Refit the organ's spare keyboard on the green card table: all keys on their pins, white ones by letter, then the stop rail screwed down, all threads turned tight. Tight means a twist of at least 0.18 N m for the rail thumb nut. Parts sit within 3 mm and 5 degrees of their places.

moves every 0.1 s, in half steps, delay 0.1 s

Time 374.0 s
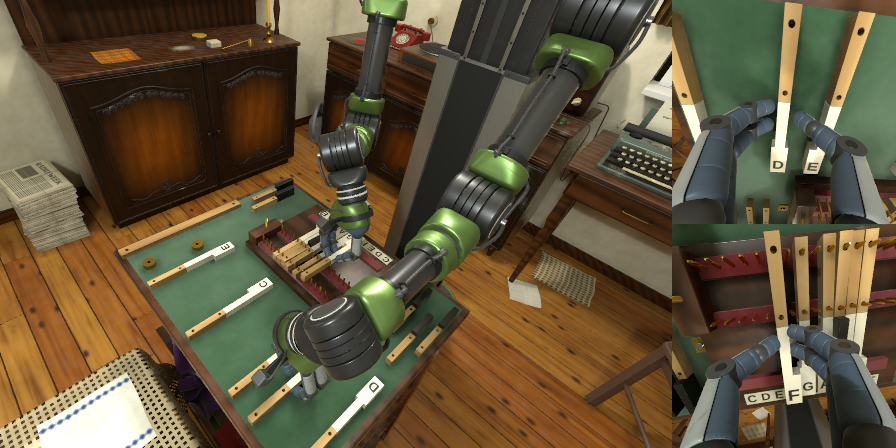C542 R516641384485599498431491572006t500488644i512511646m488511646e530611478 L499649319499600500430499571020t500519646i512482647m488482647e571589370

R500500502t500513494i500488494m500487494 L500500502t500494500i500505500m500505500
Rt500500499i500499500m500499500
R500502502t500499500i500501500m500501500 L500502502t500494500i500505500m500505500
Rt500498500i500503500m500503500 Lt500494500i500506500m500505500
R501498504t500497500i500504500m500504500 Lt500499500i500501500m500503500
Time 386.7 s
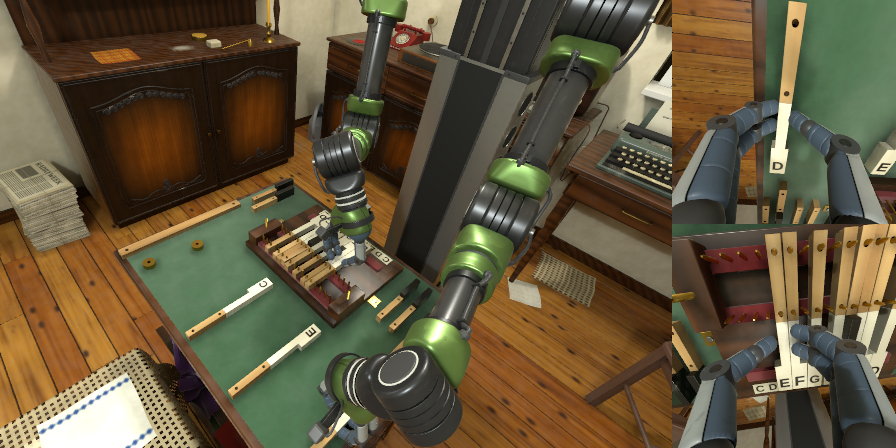C542 R518639381492600505430491571015t500483644i512516646m488516646e529609471 L519650303500600500429500570008t500512645i512487646m488487646e579588363

R458458419496500499500t500498501 L509460512497500503500t500472483
R448472401495500497500t500498501i500501500 L520430526495500505500
R444484393493500497500 L529410541493500506500t500473484m500524488
R442494392493500497500 L537412555493500506500
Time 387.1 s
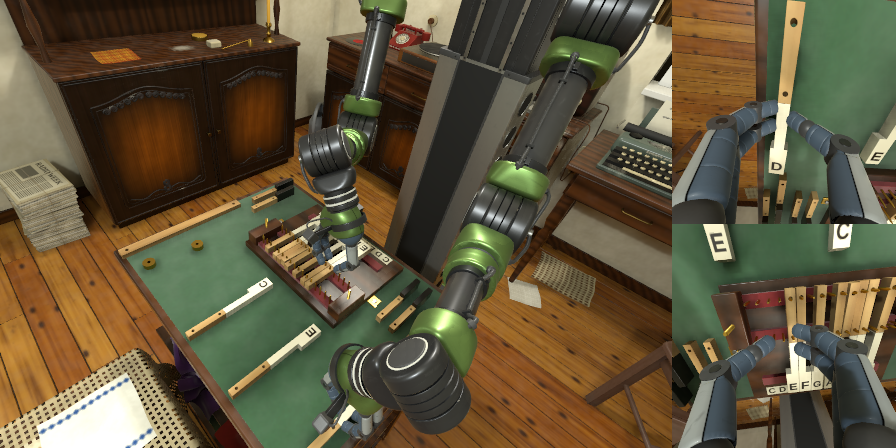C542 R510632366494600503430493571020t500481645i512517646m488518646e523603454 L521642305498600498429500570006t500510644i512487646m488487646e582593368

R442496392 L539428565493500504500
R440498392494500499500 L536456572492500502500
R440498392494500499500 L533480577494500501500
R442502394491500498500 L526494582496500501500
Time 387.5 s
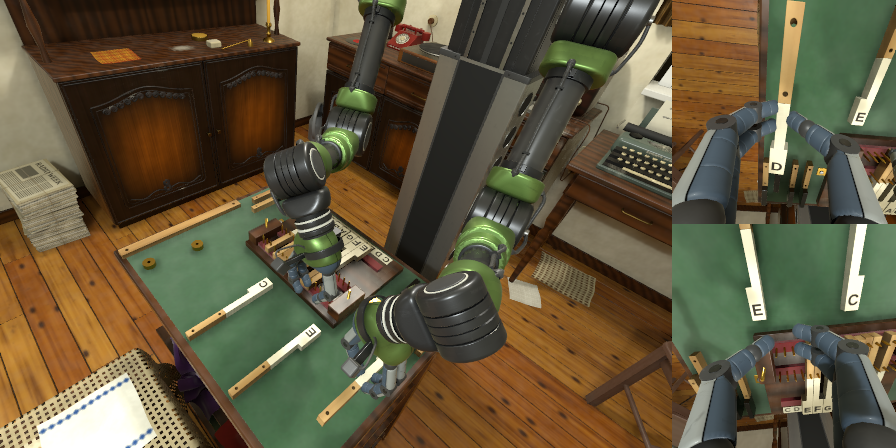C542 R501632349495600501430496571020t500481645i512518646m488518646e517595441 L527631315495600494429501570006t500510644i512487646m488487646e587599376

R448506401 L519498588496500501500
R459528425494500499500 L510498594498500498500
R473546453 L504500602497500497500
R487554478 L495500610499500496500
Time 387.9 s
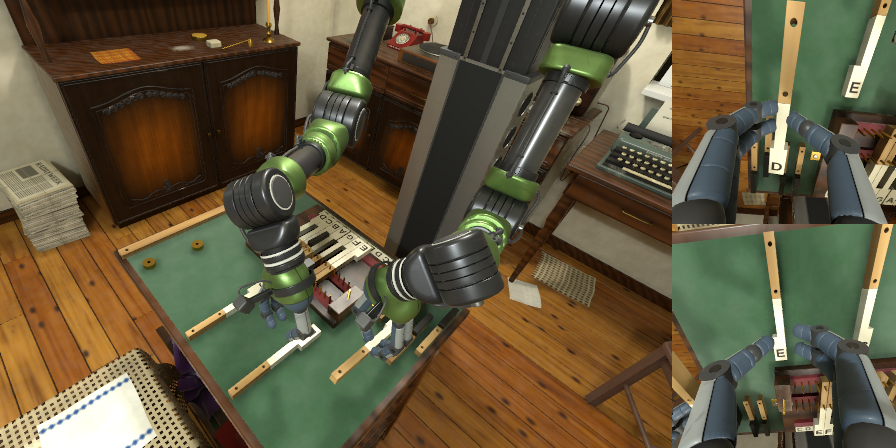C542 R492633331496600498429499571020t500481645i512518646m488519646e510580427 L530630329494599491429503570006t500510644i512487646m488487646e593606388

R494542493 L489498617501500494500
R500524502 L482498623503500493500
R501510504 L476498626502500491500
L471498631504500491500
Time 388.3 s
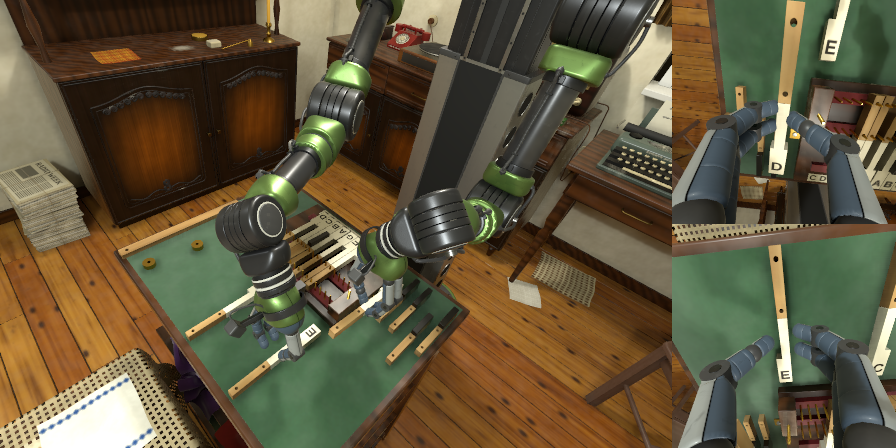C542 R490641328496600497429499571020t500481645i512518646m488519646e509576423 L529630349498599490429505570006t500510644i512487646m488487646e597610399

L469498630504498491500
L473498612506498490500
L480502586t500474485i500525488
L487510552505500495500
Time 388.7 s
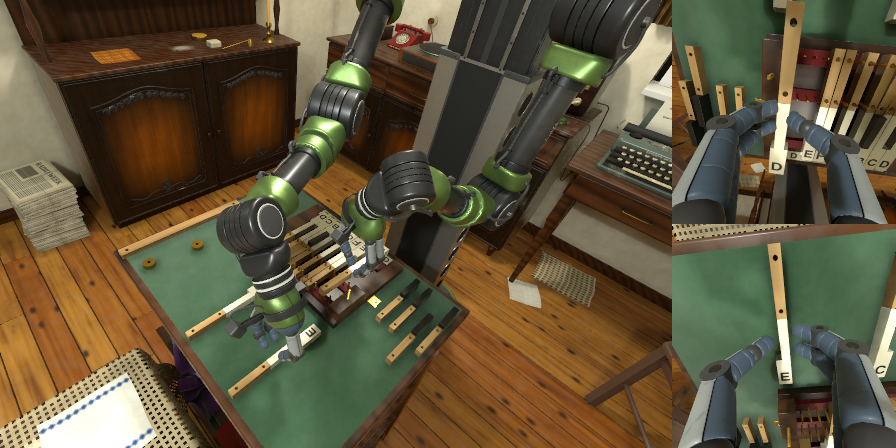C542 R490642328496600497429499571020t500481645i512518646m488519646e509576424 L524630371504600492429508570006t500510644i512487646m488487646e599611407

L493522524
L497526507
L500524502
L502514502
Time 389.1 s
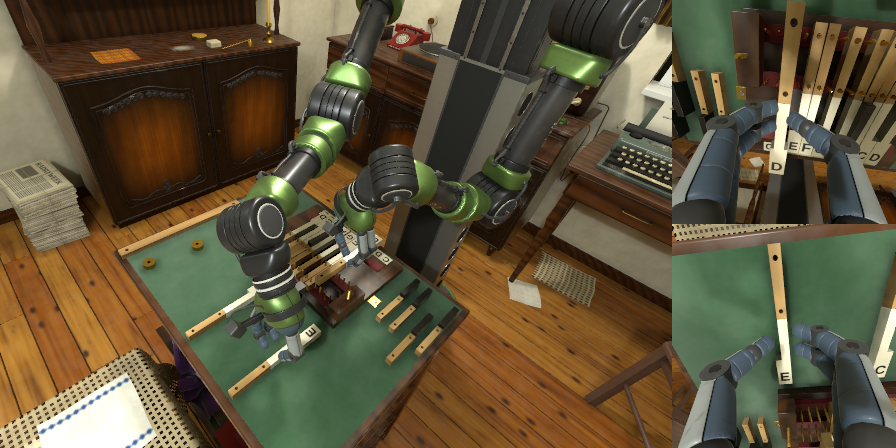C542 R490642328496600497429499571020t500481645i512518646m488519646e509576424 L522633377506600494429509570006t500510644i512487646m488487646e599611408

hold
hold
hold
R502504502 L502504502497500505500
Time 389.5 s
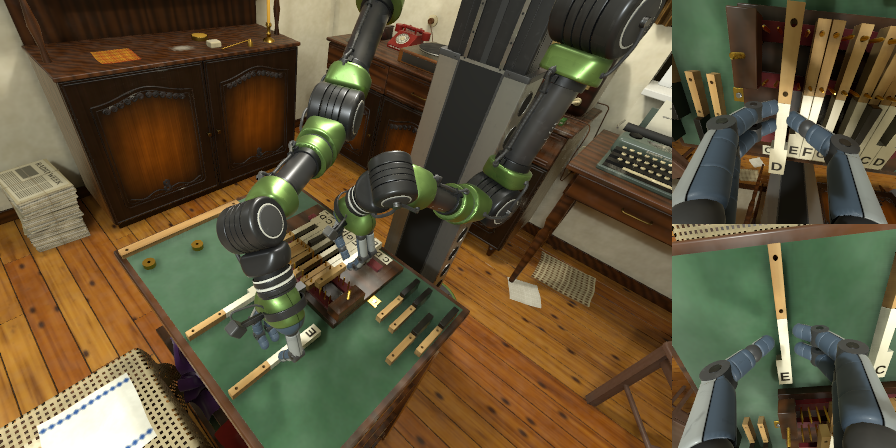C542 R490642328496600497429499571020t500481645i512518646m488519646e509576424 L522635377506600494429508570006t500510644i512487646m488487646e600611409

R502512502498500498500 L505508503495500505500
R502520502 L505512503
R503526503 L502512502498502502500
R501524504 L500512502
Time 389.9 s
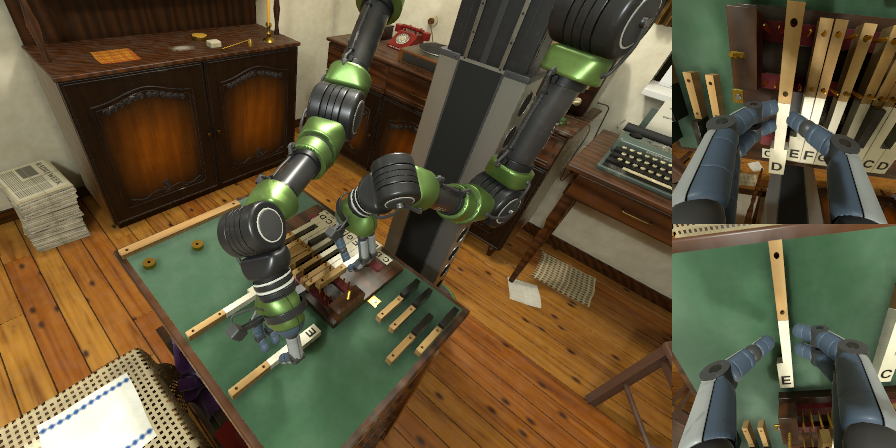C542 R490644328497600496429501571020t500481645i512518646m488519646e509576424 L523637377504600492429508570006t500510644i512487646m488487646e602612410

R500522502 L500514500
R500514502 L500512502
R500510502 L500510502
hold
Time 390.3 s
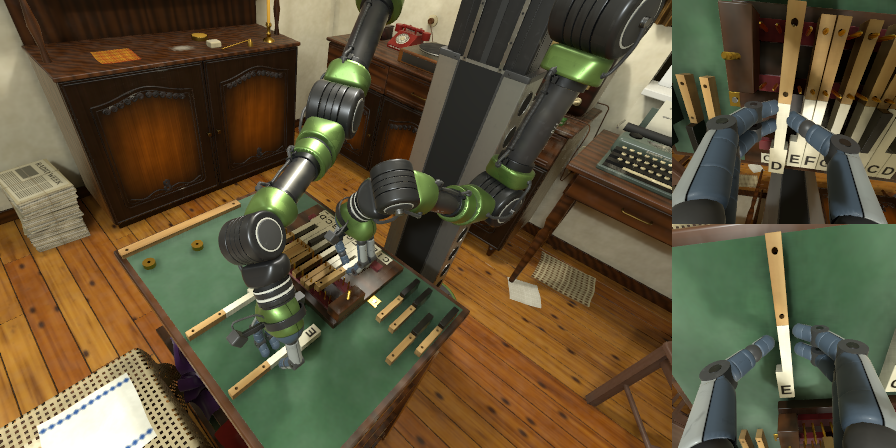C542 R490649328497600496429501571020t500481645i512518646m488519646e508575423 L523640377503600493429508570006t500510644i512487646m488487646e603612410

L500502502500498500500
hold
hold
Lt500475486i500525487m500525487
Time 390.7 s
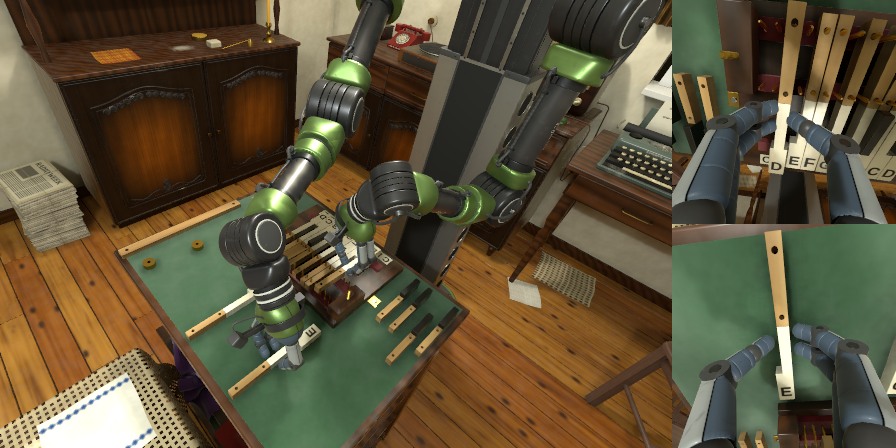C542 R490649328497600496429501571020t500481645i512518646m488519646e508574422 L523640377503600493429508570006t500511644i512487646m488487646e603612411

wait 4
L502500502
hold
hold
hold
R503500503t500505500i500496500m500496500 L500500502t500487494i500513494m500513494
Lt500499500i500501500m500501500
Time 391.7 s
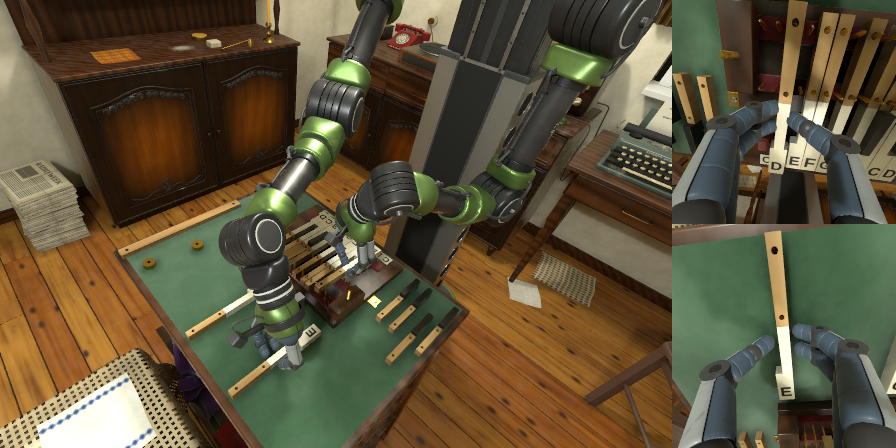C542 R490649328497600496429501571020t500481645i512518646m488519646e508574422 L523640377503600493429508570006t500511644i512488646m488487646e603612411

R501502504t500505500m500496500 Lt500501500i500499500m500499500
R500500502t500505500i500496500m500496500 L500500502t500502500i500497500m500497500
Rt500505500i500496500m500496500 L500498502t500503500i500496500m500496500
Rt500499500i500501500m500496500 L502494500498500500500
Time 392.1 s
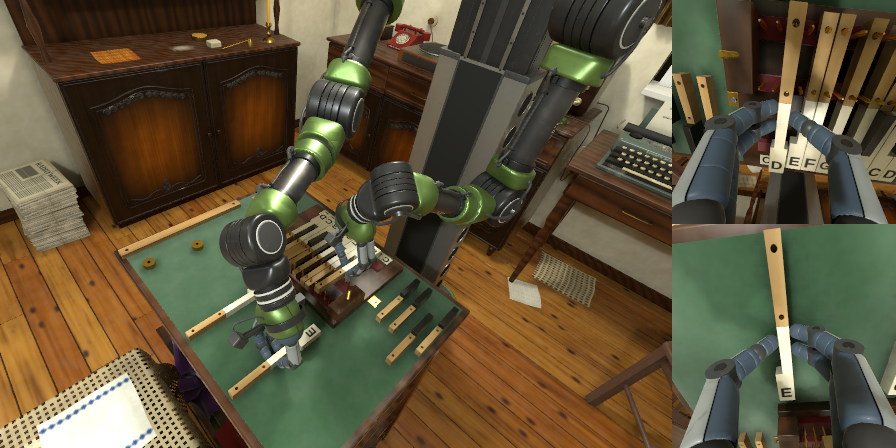C542 R490649328497600496429501571011t500486646i512514646m488514646e508574422 L523640377503600493429508570011t500513645i512486647m488485646e603612411

Rt500510495i500493497m500492497 L511486494498500502500i500498500m500498500
R501496504t500522488i500484493m500484493 L525482482497500505500t500503500i500499500
R500484510t500530482i500477489m500478489 L549484463494500510500t500503500i500499500
R502468518m500478489 L572490444490502512500t500503500
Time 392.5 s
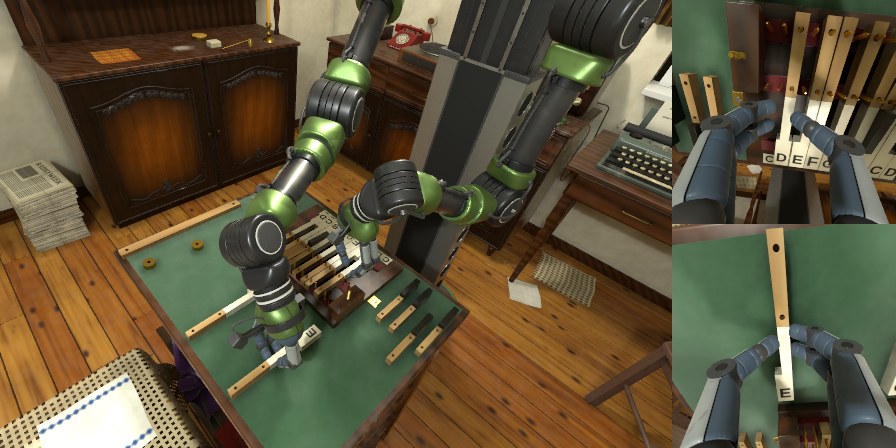C542 R490649328497600496429501571008t500488644i512513646m488513646e508574422 L524639375502600492429507570016t500516645i512483647m488482646e604612411

R501442541500500502500t500527484i500477489 L588496432489502515500
R500424566t500526485m500477488 L595498426487502515500
R499422590502500502500 L595500426487500515500
R500434602502500502500 L592498425487500515500
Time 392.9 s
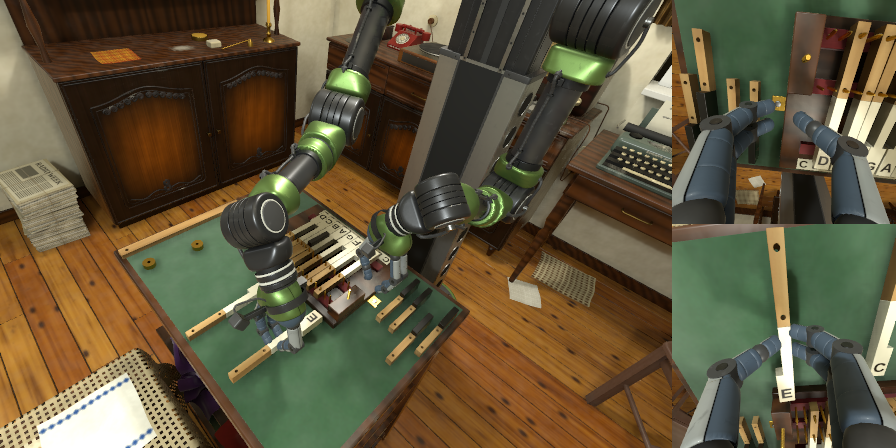C542 R490641333496600496429500571006t500489644i512513646m488513646e510583430 L538638364493599486429505570020t500519645i512482647m488482646e612612416

R499458607505500503500 L591500427487502515500
R499480607 L585500430489502515500
R498494605 L565502449490502510500
R498500605504500501500 L540506469493500506500
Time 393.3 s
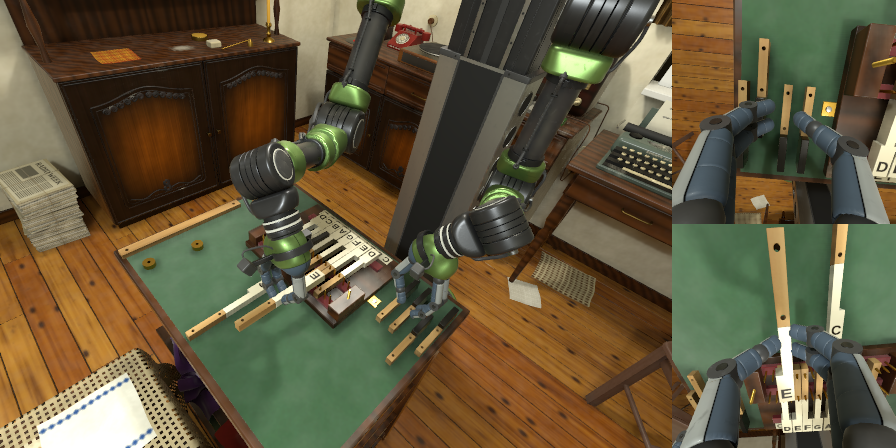C542 R490632351494600497429498571006t500489644i512513646m488513646e513595443 L554638351483596479429503570020t500519645i512482647m488482646e615612421

R498500605 L520510488
R499500607505500503500 L507510496
R499500607 L502508500
R500500604
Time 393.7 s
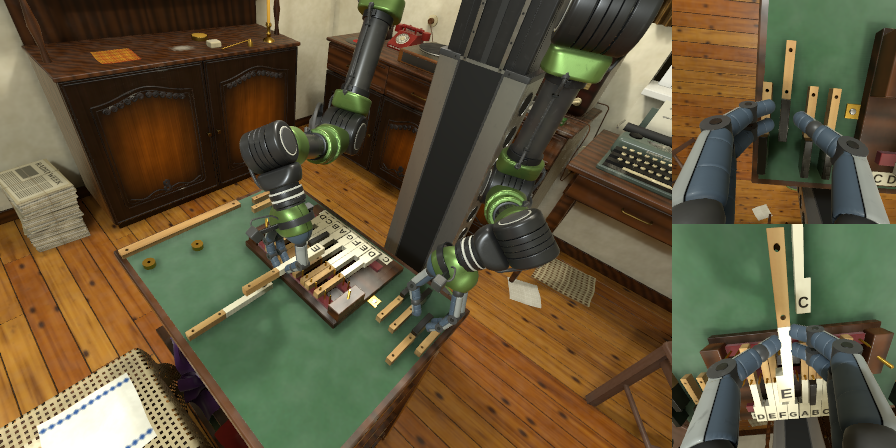C542 R490632369493600498429497571006t500489644i512513646m488513646e516603457 L559639346481595477429503571020t500519645i512482647m488482646e615612422

R498500605502502502500
R500502604505500503500
R498502605
R500500602505500503500 L500498502
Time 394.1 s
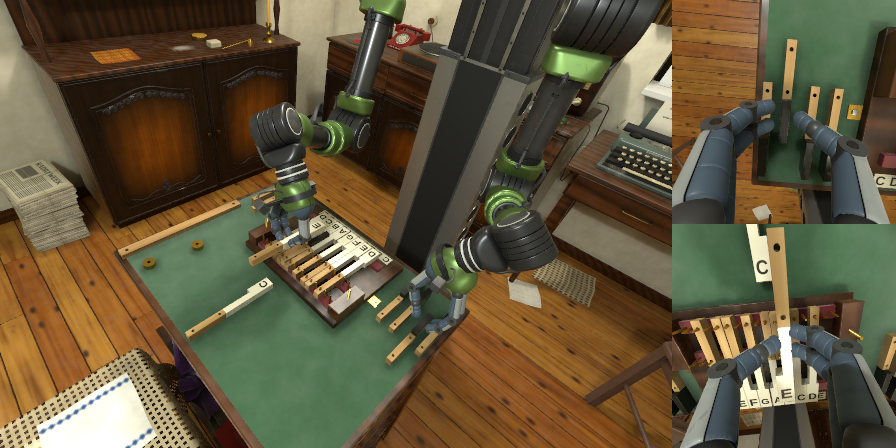C542 R489633390492600500430494571006t500489644i512513646m488513646e522609473 L559640346481595477429503570020t500519645i512482647m488482646e615612422

R499500600t500525486
R500500592
R501500571502500502500
R500500547
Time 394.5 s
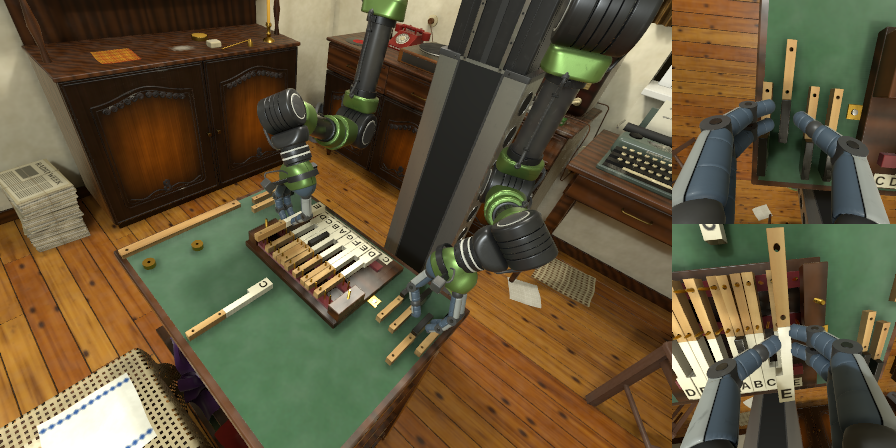C542 R489633407491600501430493571006t500489644i512513646m488513646e527612484 L559640346481595477429503570020t500519645i512482647m488482646e615612422

R501506524
R500514510
R501516504
R500514502
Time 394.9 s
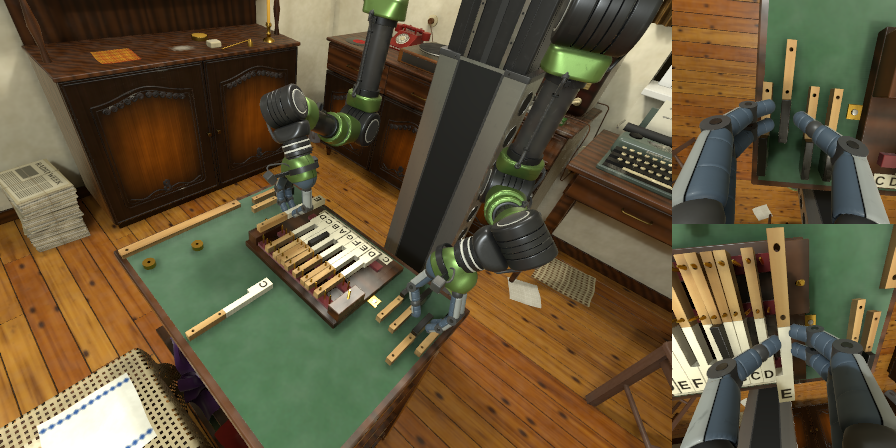C542 R489634411490599502430492571006t500489644i512513646m488513646e529612486 L559640346481595477429503570020t500519645i512482647m488482646e615612422

hold
hold
hold
hold
hold
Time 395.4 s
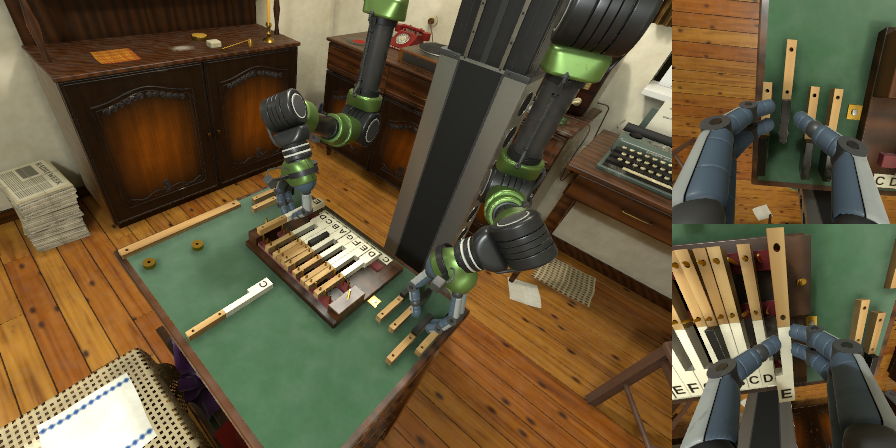C542 R489636411490599502430492571006t500489644i512513646m488513646e529612487 L559640346481595477429503570020t500519645i512482647m488482646e615612422

R502500500t500525487i500476488m500476487
hold
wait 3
L500500502
Re503488503 Le501488504
